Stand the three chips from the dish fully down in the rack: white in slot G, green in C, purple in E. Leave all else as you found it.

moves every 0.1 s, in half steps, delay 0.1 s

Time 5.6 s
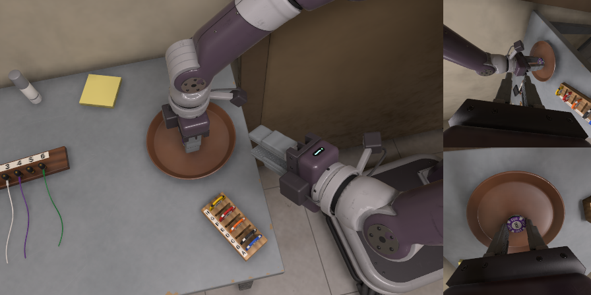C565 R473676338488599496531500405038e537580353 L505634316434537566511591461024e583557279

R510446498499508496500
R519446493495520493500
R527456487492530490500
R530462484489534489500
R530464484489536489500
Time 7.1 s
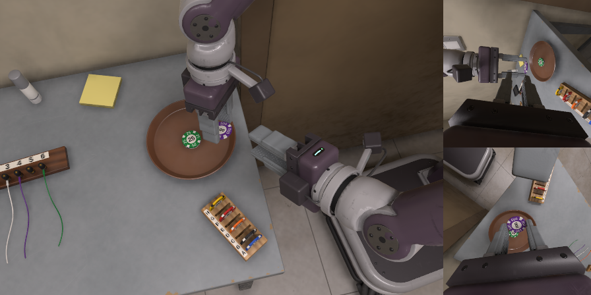C565 R491647328503597477449482416038e542546354 L505634316434537566511591461024e583557279

R528464483491534488500
R527466486491532488500
R520474490493524492500
R512482493494516496500
R507490495497508497500
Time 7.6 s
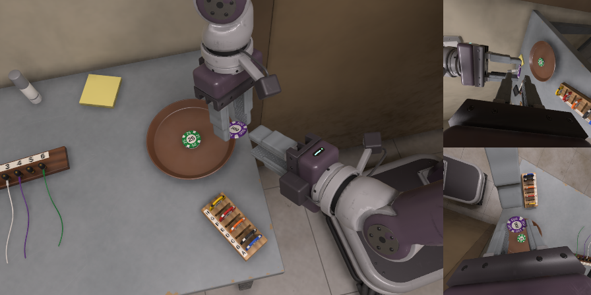C565 R496640325503595470428482433038e545539354 L505634316434536566511591461024e583557279

R506494498
hold
R502498499500500500500
hold
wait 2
L497502508500500500490
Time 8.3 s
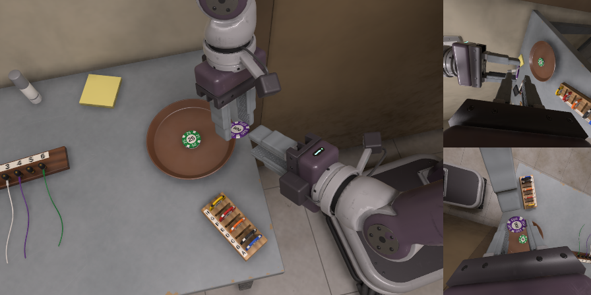C565 R497639324504595469425482436038e546538354 L505634316434537566511591461024e583557279

L489508515
R503498501 L484510519
L483510517
L487508516499498498500
L490504512
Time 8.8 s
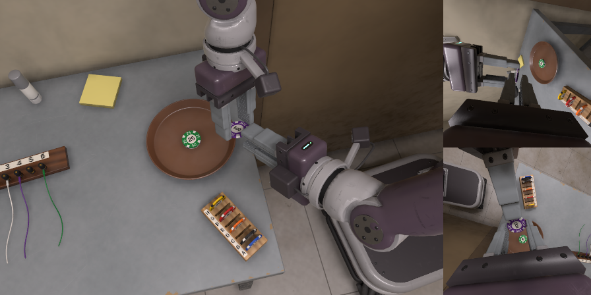C565 R497639325504595469425482436038e546538354 L501637320435537566512591461014e581561282

L495502508
hold
hold
L504498499500500500486
hold
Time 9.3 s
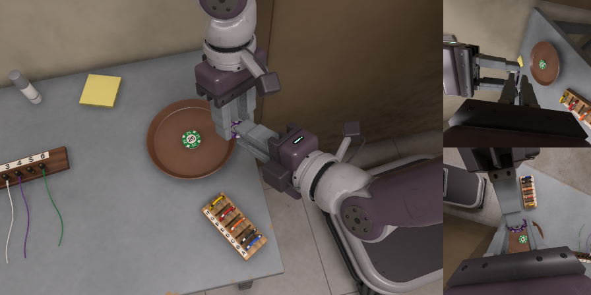C565 R497639325504595469425482436038e546538354 L500638322434537565513591461014e580562282

hold
hold
hold
hold
R504498499500500500514
hold
